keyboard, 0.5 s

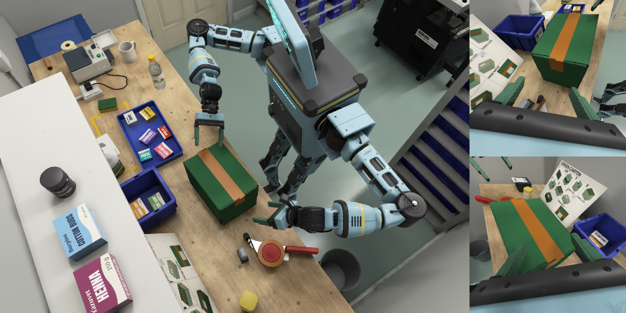R -131 1146 698, -5 49 -87, -90 -40 -17, 89. L 79 1153 410, -72 61 33, 62 34 71, 88. Base. Camera 1398, -2 87 49, 100 2 0

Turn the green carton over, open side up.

R> a27 f5 w23 i2 q10 j3 L> a24 f1 w15 k2 e6 j3 z2
